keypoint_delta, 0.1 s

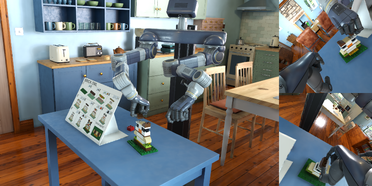R 17 489 1231, 0 100 0, 88 0 48, 16, tips 18 25 107, 18 66 109, 6 45 63, -10 42 57, -22 42 51. L 191 466 1112, 0 100 0, 89 0 46, 26, tips 16 -19 107, 16 -76 108, 6 -43 74, -10 -40 66, -22 -39 60. Base. Camera 641, 1 28 96, 100 -3 0

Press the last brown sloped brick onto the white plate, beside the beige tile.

R502508498511499505484500491t501521490i504479488m500499500r500500500l500500500 L500500500t500500500i500499500m500500499r500500500l501500500 B500500500
